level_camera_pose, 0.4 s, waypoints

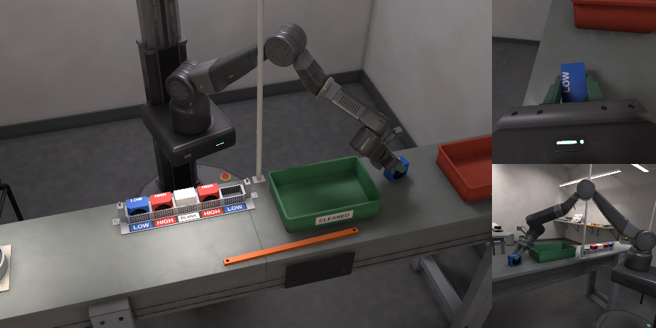R 490 1304 1348, 62 72 31, 45 0 -89, 40. Base. Camera 2097, 0 69 72, 100 1 0
R622826587562572531545500411040 B500500500

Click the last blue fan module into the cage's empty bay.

R622826587562572531545500411000
